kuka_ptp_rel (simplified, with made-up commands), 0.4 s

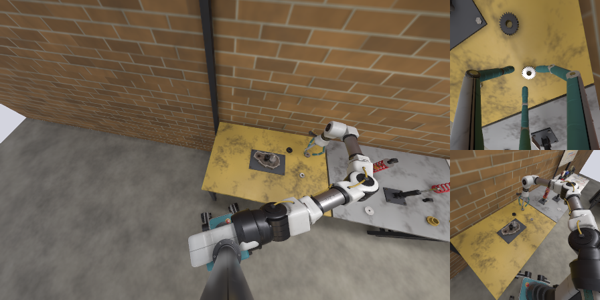R joints 42 91 -56 59 -81 76 -127, 371 -751 72, 0 0 -100, 8 -100 0, 55, tips 0 -34 199, 29 17 199, -30 17 199. Torso joints 346. Base. Camera 70 -30 1071, 43 -11 -90, -27 -96 -1

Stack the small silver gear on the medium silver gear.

PTP_REL {A1 -1.01, A2 -0.79, A3 -0.45, A4 -1.46, A5 0.81, A6 -1.55, A7 -1.70}
GRIP(55.6)
